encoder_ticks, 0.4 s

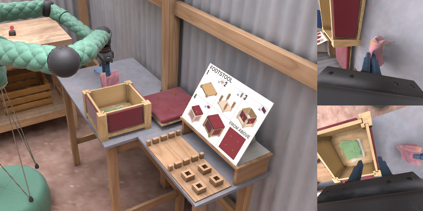R joints 109 65 -113 123 -87 81 59, 637 -332 252, 0 -1 -100, 4 100 -1, 44. L joints 82 31 -101 102 -78 35 58, 735 -111 121, -1 -71 -71, 1 71 -71, 3. Torso joints 724. Base. Camera 43 -1941 1103, 42 74 -53, 87 -49 1
3286,2787,763,3449,1054,2969,2719,44,2976,2400,901,3204,1155,2447,2712,3,724,0,0,2048

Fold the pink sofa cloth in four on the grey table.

3286,2786,763,3449,1054,2969,2719,44,2962,2408,902,3200,1156,2443,2694,0,724,0,0,2048
